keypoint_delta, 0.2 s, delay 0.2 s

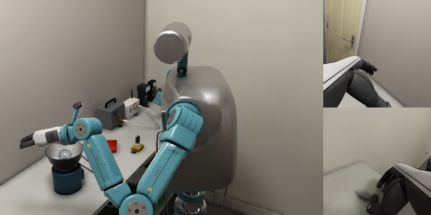R 116 849 1848, -3 74 67, 100 0 5, 10, tips 17 29 106, 18 65 108, 6 43 74. L -385 564 966, -44 55 71, 85 1 52, 96, tips 15 12 123, 21 -106 124, 4 -106 125. Base. Camera 878, 1 41 91, 100 -4 0

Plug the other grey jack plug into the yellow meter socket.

R501509512494501499503500501t499500500i500501500m500500500 L500500500 B500500500
